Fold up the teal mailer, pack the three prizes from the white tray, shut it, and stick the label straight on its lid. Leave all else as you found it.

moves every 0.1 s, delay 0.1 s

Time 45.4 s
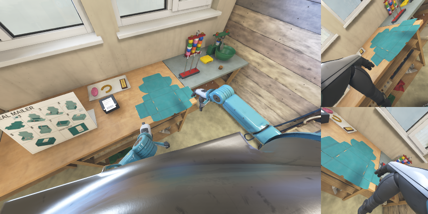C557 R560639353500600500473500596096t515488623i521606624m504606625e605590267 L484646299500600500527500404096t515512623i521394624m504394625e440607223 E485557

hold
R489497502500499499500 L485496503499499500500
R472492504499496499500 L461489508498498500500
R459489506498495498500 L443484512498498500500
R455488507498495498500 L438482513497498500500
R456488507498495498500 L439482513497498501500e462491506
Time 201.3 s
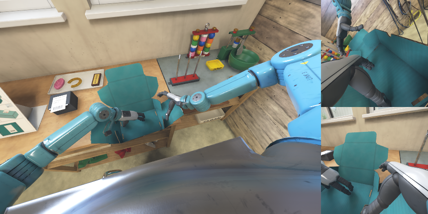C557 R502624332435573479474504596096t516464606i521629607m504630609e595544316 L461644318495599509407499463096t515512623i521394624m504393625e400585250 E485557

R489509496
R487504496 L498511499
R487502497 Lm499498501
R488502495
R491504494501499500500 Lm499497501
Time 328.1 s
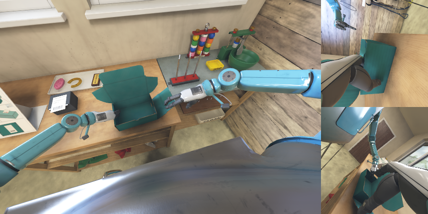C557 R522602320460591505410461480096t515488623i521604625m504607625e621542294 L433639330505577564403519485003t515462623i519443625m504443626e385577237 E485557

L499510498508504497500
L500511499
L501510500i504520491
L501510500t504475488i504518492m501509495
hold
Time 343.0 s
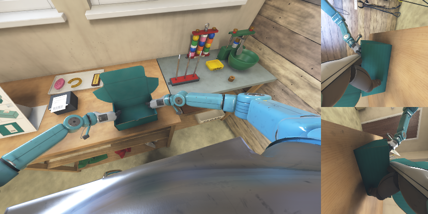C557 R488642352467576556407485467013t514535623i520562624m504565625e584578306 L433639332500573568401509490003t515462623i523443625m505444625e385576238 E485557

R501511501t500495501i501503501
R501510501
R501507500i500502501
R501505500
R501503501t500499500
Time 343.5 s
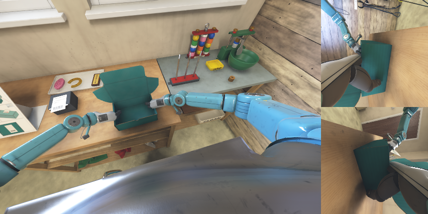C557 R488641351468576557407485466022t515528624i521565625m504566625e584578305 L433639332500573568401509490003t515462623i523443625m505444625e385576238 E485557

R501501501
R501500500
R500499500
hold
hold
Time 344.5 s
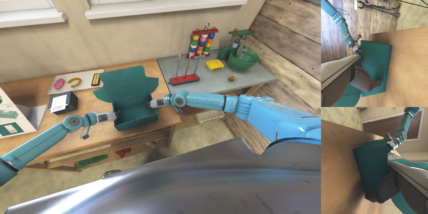C557 R489640351468575559407487466042t515519625i521575626m504575625e585579304 L433639331500574567401509490006t515463623i523442626m504443625e385576238 E485557

R500493500t500491500 L500499500t500502500i500498500m500498500
R500490500 L500496500t500504500i501496500m500495500
R500487499 L500492500t500512501i500489500m500489500
R500483498 L501488500t500517501i499485500m500485500
R500478497 L501484499t500519501i498483500m500483500
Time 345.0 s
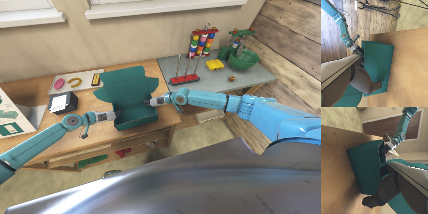C557 R489635351468575559407487466064t515507625i521586626m504586626e587579303 L433637331500574567401509491021t515471624i523434626m504435625e384575238 E485557

R502474495 L501479497t500519500i499483500m500482500
R503471493 L500473495t500519500i499482500m500481500
R504469492 L495461489499498499500t500519500i500482500m500481500
R507468492 L487453483499495498500t500518500i499484500m500481500
R512469492499498500500 L471458478497487495500t500515498i500489499m500484499
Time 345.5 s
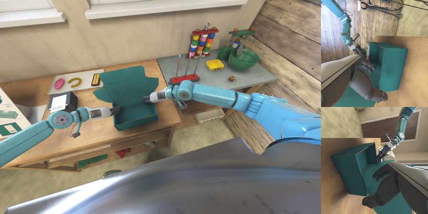C557 R490620348468575558407487466064t515507625i521587626m504586626e592576302 L432622327499574567401510489079t515500625i521406626m504406626e378567235 E485557

R515471492497495500500 L457469477495479491500i500491498
R520474493495492500500 L450477477494475490500m500496500
R524477493494490500500 L448479478494474490500
R527478494493489500500 L448479478494473489500
R526479493493489500500 L450479478494473489500
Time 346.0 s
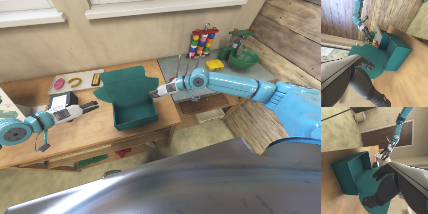C557 R500606343462578549411484456064t515507625i521587626m504586626e603564303 L408607315486581557416521450096t515512623i521396625m504394625e370549216 E485557

R523481494494490500500 L461480481494475490500
R519484496495491500500 L471481485494477491500
R518486497495492500500 L476481487495477491500
R522484497494491500500 L476478486494474489500
R526482498493489499500 L474474483493469488500
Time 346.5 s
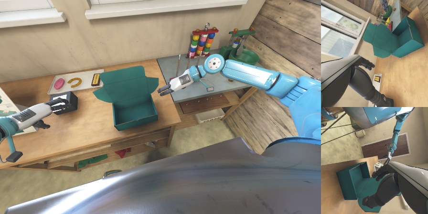C557 R512597340455583534420479444064t515507625i521587626m504586626e610558301 L390596305479589541450526418096t515512623i521396625m504394626e369533203 E485557

R528481501493488499500 L472472482493467487500e506479479
R529481504492488500500 L471472482493466487500
R529481507492488500500 L471472482493466487500
R529482508492488500500 L471472481492467487500
R529482508493487499500 L471472481492467487500
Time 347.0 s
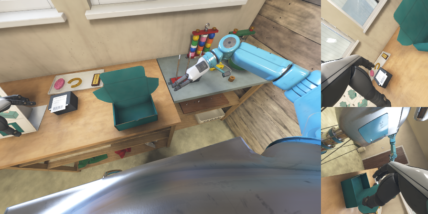C557 R526587341450586512434471431064t515507625i521587626m504586626e611554301 L375582295484597517511519403096t515512623i521396625m504394626e372523194 E485557

R528484507493488499500 L472473482493468487500
R518489505495492499500e494494508 L481483488495479492500
L493493496498492497500
hold
R500501500
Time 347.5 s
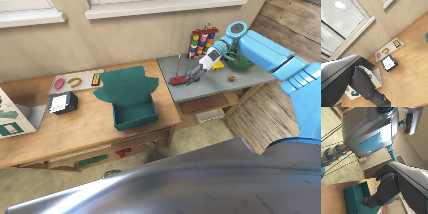C557 R536581342449586498444465425064t515507625i521587626m504586626e608551305 L366573288495600505548507413096t515512623i521396625m504394626e374520191 E485557

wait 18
R501500500
hold
hold
hold
hold
hold
hold
hold
hold
hold
hold
hold
hold
E502499
E518490
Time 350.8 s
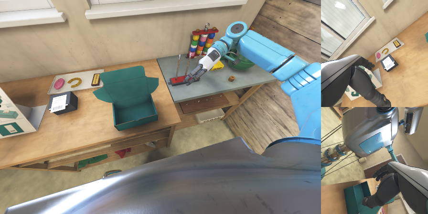C557 R536581342450586498444465425064t515507625i521587626m504586626e608551305 L366573288495600505548507412096t515512623i521396625m504394626e374520192 E485557

E547473
E581454
E609437
E624429
E623429
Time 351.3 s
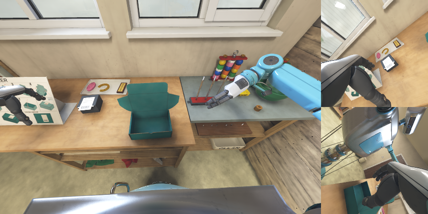C548 R566584325451586512424465444064t515507625i521587626m504586626e624554269 L388576322496600506521507402096t515512623i521396625m504394626e367523227 E501548

E606439
E574458
hold
hold
hold
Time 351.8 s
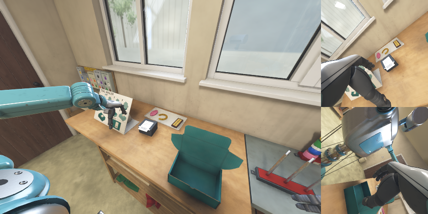C531 R604590277464586535407465489064t515507625i521587626m504586626e627560199 L448582362500600507469507405096t515512623i521396625m504394626e383529290 E531531

hold
hold
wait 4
B500505494
B499514482
B499525469
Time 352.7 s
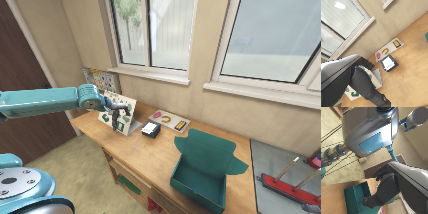C530 R605591275464586536407465491064t515507625i521587626m504586626e626561197 L450582363500600507468507406096t515512623i521396625m504394626e384529293 E532530

L497501501 B499535458
B499543449
B499550440
B499555433
R499500501 B499559428
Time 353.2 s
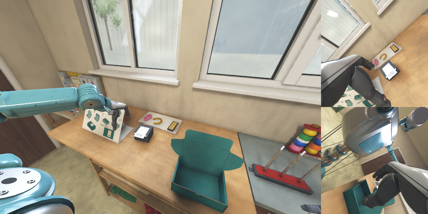C530 R605590275464586536407465491064t515507625i521587626m504586626e626561197 L450582363500600507468507406096t515512623i521396625m504394626e384529293 E532530

B500562425
B500562425
B500560426
B500557430
B500553435
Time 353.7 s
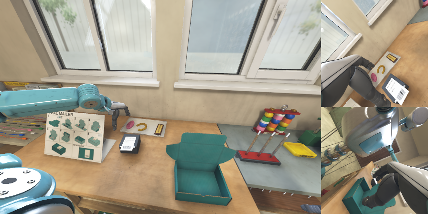C530 R605590275465586536407465491064t515507625i521587626m504586626e627561196 L450583363500600507468507406096t515512623i521396625m504394626e384529292 E532530

B499547443
B499539452
B499531462
B499521474
B499511487
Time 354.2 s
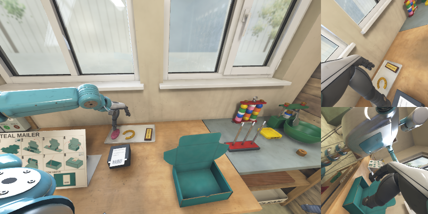C530 R605590275465586536407465491064t515507625i521587626m504586626e627561196 L450583363500600507468507406096t515512623i521396625m504394626e385529292 E532530

hold
hold
hold
hold
hold
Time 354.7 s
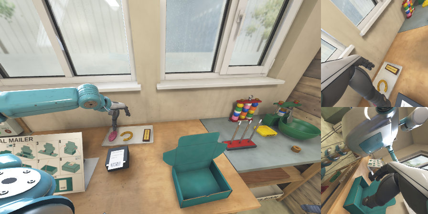C530 R605591275464586536407465491064t515507625i521587626m504586626e626561197 L450582363500600507468507406096t515512623i521396625m504394626e384529292 E532530

hold
hold
hold
hold
R500502500e499506501 L500503500
R500508500e498518502 L500508500e501503500
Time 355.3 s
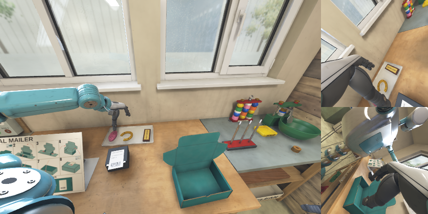C530 R605590275465586536407465491064t515507625i521587626m504586626e626561196 L450583363500600507468507406096t515512623i521396625m504394626e384529292 E532530

R500516500e497529503 L500515500e502507500
R500521501e497535504 L501521501e502510500
R500526501e497537504 L500525501e503513501
R501527500e497537503 L500527500e503514501
R500524500e498533503 L500524500e503514500
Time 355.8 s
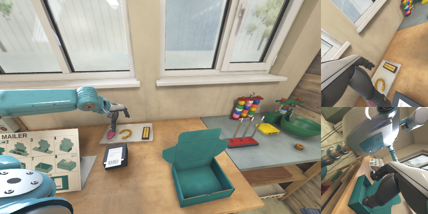C530 R604592273464586535407465491064t515507625i521587626m504586626e624567196 L449584361500600507468507406096t515512623i521396625m504394626e384525291 E532530

R500521500e499530503 L500521500e503514500
R500521500e500528502 L500521500e503514500
R500522500e500528502 L500521500e503514500
R500520500e500527503 L500520500e503513500
R500519500e500527503 L500519500499500500500e503512500
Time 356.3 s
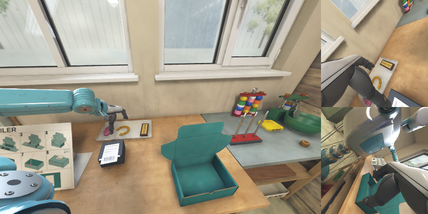C530 R602593270465586536407465491064t515507625i521587626m504586626e621572194 L448585359500600507468507406096t515512623i521396625m504394626e383521288 E532530

R500519500e500527503 L500519500e504512500
R500521500e500528503 L500521500e504513499
R500521500e500529503 L500521500e504513499
R500522500e499530503 L500521500e504513498
R499519500e499530504 L500519499e504511497
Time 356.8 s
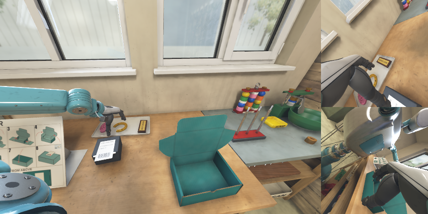C530 R600592267465586536407465491064t515507625i521587626m504586626e619575192 L446584355500600507468506406096t515512623i521396625m504394626e383516284 E532530

R499514500e500528505 L499514499501500500500e505509495
R500506499e499520504 L499507499e504503496
Re498509503
hold
L500501500
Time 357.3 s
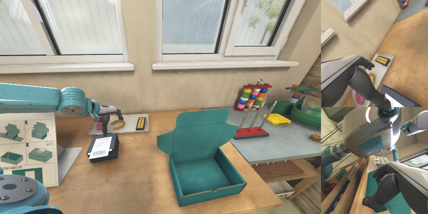C530 R599590264465586536407465491064t515507625i521587626m504586626e617580191 L444582352500600508468507406096t515512623i521396625m504394626e384513280 E532530

hold
hold
hold
hold
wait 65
L491506524499489500500
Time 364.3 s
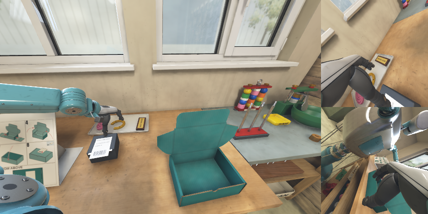C530 R599590264464586536407465491064t515507625i521587626m504586626e617580192 L444582353500600507468507406096t515512623i521396625m504394626e384513280 E532530

L482513549498478501500
L479517561498473502500
L478517561498473502500
L478519558499474502500
L478525556499476502500
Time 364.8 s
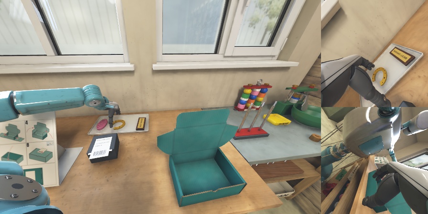C530 R599590264465586536407465491064t515507625i521587626m504586626e617580192 L435589378496600503506503400096t515512623i521396625m504394626e386530297 E532530

L480535551499480502500
L484539543499485501500
L491527526500492501500
hold
hold
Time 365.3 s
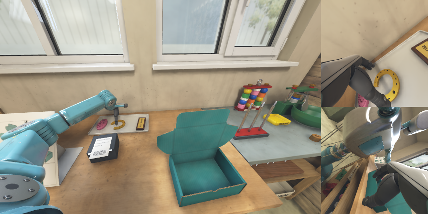C530 R599590264465586536407465491064t515507625i521587626m504586626e617580191 L427604398495600499532500405096t515512623i521396625m504394626e400560311 E532530

L500500500
hold
hold
hold
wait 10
L500509500500499500500
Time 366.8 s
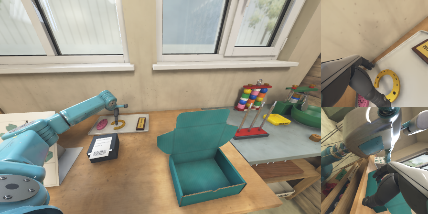C530 R599590264464586536407465491064t515507625i521587626m504586626e617580192 L427604398494600500532501405096t515512623i521396625m504394626e400560311 E532530

L500518500500498500500
L500523500
L499521500
L500519500
L500516500e501503500
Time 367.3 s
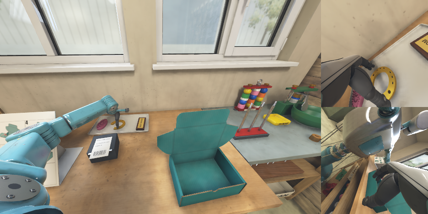C530 R599590264464586536407465491064t515507625i521587626m504586626e617580192 L427612398494600499533501406096t515512623i521396625m504394626e401563311 E532530

L500510500e501500501
hold
hold
Lt501500500m500499500
hold
hold
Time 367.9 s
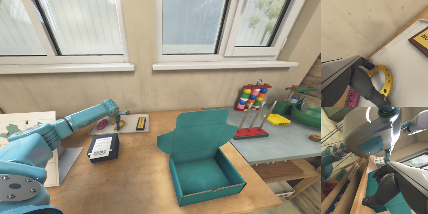C530 R599590264464586536407465491064t515507625i521587626m504586626e617580192 L427616398494600500533502406096t515512623i521396625m504394625e401564311 E532530

hold
Lt500490502i500504501m500503500
Lt500488502i500505501m500505500
hold
Lt500495501i500497499m500506500
Lm500506500
Lm500506500
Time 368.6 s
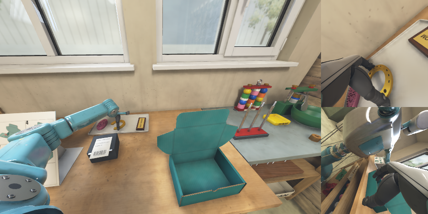C530 R599590264464586536407465491064t515507625i521587626m504586626e617580192 L427616398494600500533502406095t515508623i521398625m504398625e401564311 E532530

Lt500492502i500502501m500502501
Lt500483503i500508502m500505501
Lt501474503i499513503m500507501
Lt501473502i499513503m500509501
Li499513503
hold
Li500514503m500510501
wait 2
L499501500
L500498500
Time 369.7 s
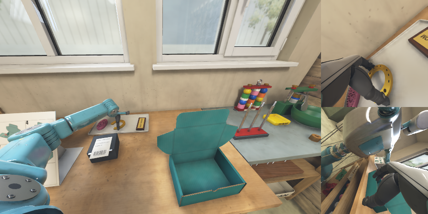C530 R599590264464586536407465491064t515507625i521587626m504586626e617580192 L427615398494600500533502406092t515506624i521398626m504399625e401564311 E532530

L500492500
L500481500
L500459500
L503443496500502500500
L513442485500509500500
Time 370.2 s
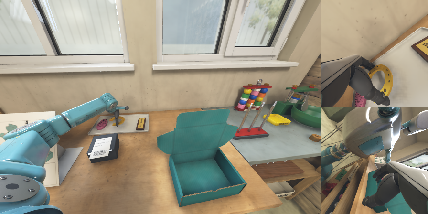C530 R599590264465586536407465491064t515507625i521587626m504586626e617580192 L427604398494600500533502406092t515506624i521398626m504398625e401561311 E532530

L524451472499517499500
L533463462499524499500
L538472455499528499500
L541476453499530498500
L541477452498530498500
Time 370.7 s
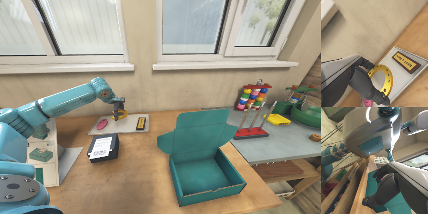C530 R599590264464586536407465491064t515507625i521587626m504586626e617580192 L442583381495600501496501400092t515506624i521398626m504398625e392547306 E532530

L541477452498530498500
L541477452498530498500
L541476453498530498500
L541476453498530498500
L542477453498530497500
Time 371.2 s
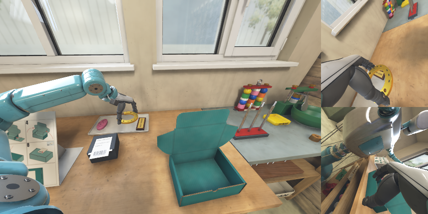C530 R599590264464586536407465491064t515507625i521587626m504586626e617580192 L463571356497600501446499416092t515506624i521398626m504398625e388536300 E532530

L538478457499527497500t500476502i499514503e518530522
L523486474499517498500e514520516
L509495491
hold
hold
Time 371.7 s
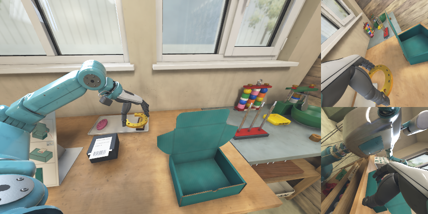C530 R599590264465586536407465491064t515507625i521587626m504586626e617580192 L475564342500600500423500437092t515506624i521398626m504398625e393545307 E532530

hold
hold
L514493480497509499500
L528486460495518498500
L536483451494522497500
L536484451493522497500
